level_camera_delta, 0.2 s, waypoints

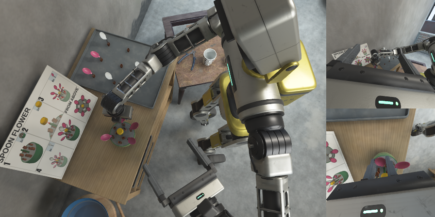R -176 982 267, 1 100 4, 99 -1 -13, 27. L 17 535 52, -53 16 83, 84 19 50, 110. Base. Camera 1113, 0 96 30, 100 0 0

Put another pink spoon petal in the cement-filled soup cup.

R500508500500500500473 L500500500 B500500500
